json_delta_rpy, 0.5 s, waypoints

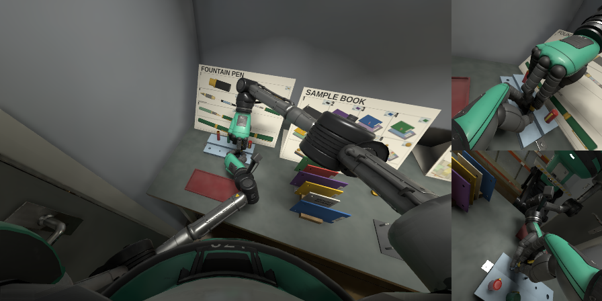R 484 -58 93, -1 0 -100, -98 22 1, 1, tips 15 38 124, 24 53 125, 6 56 125, -10 43 56, -22 41 51. L 480 -56 47, 77 -40 -50, -46 -89 1, 1, tips 15 -37 124, 24 -52 125, 7 -55 125, -10 -42 56, -22 -41 51. Base. Head 1 50. Camera 99 2 572, 60 1 -80, 2 -100 0

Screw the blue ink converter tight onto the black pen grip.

{"right": {"position": {"x": 0.4, "y": -0.6, "z": -0.3}, "rotation": {"roll": -0.4, "pitch": -0.3, "yaw": 4.7}, "grip": 0.00, "thumb": {"thumb_x": 1.0, "thumb_y": 9.0, "thumb_z": -3.0}, "index": {"index_x": -0.9, "index_y": -2.9, "index_z": -1.0}, "middle": {"middle_x": 0.0, "middle_y": -6.0, "middle_z": -2.0}, "ring": {"ring_x": 0.2, "ring_y": 0.1, "ring_z": -0.2}, "little": {"little_x": 0.4, "little_y": 0.0, "little_z": 0.0}}, "left": {"position": {"x": 0.0, "y": -0.4, "z": 0.0}, "thumb": {"thumb_x": 1.8, "thumb_y": -14.2, "thumb_z": -5.0}, "index": {"index_x": -1.7, "index_y": 6.3, "index_z": -2.3}, "middle": {"middle_x": -0.9, "middle_y": 5.8, "middle_z": -2.5}, "ring": {"ring_x": -0.5, "ring_y": 0.5, "ring_z": 0.6}, "little": {"little_x": 0.4, "little_y": 0.0, "little_z": -0.1}}, "base": {"forward": 0.1, "left": -0.1, "turn_left": 0.0}, "head": {"pan": -0.1, "tilt": 0.0}}
